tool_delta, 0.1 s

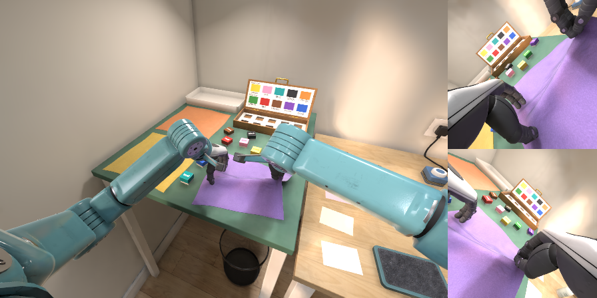R 142 394 392, 4 100 8, 40 -9 91, 0, tips 17 48 120, 22 53 125, 5 52 124. L -20 450 461, 0 100 0, -46 0 -89, 52, tips 15 -13 124, 21 -80 125, 4 -80 125. Base. Head 32 37. Camera 465, 0 61 80, 100 0 0

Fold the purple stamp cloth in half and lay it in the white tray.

R500500500t502518490i497480490m500493496 L500500501500500500501t500499500i500500500m500500500
